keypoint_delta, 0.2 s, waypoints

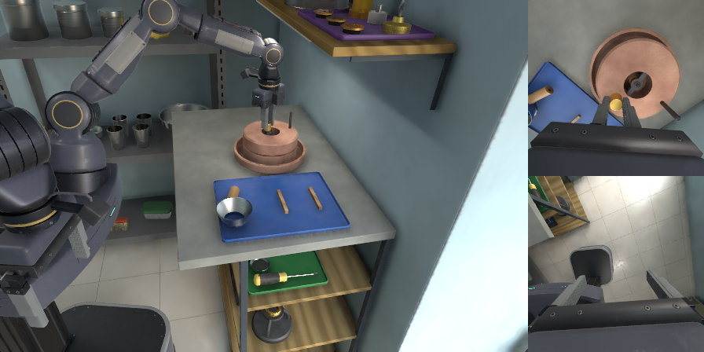R -276 423 341, 0 100 0, -5 0 -100, 110. L 30 505 1053, 1 100 0, 61 0 79, 23. Camera 653, 2 56 83, 100 -3 0

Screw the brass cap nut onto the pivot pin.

R500500500 L508497531487500502514500499
